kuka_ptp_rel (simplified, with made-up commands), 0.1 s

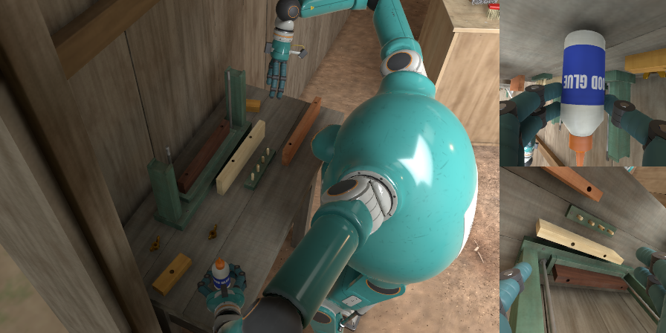R joints 78 88 -57 116 -65 73 106, 407 -228 249, 1 40 -92, -51 79 34, 110, tips 0 -64 146, 12 63 147, -12 63 147. L joints 65 105 -119 117 42 41 -79, 305 335 83, 51 -74 -44, 82 57 0, 38, tips 0 28 145, 12 -27 146, -12 -27 146. Torso joints 469. Base. Camera -11 824 1162, 28 -60 -75, -91 -42 0

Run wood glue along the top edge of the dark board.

R: GRIP(109.8)
L: PTP_REL {A1 0.62, A2 -0.24, A3 0.52, A4 0.69, A5 0.36, A6 -0.38, A7 3.54}
L: GRIP(23.3)
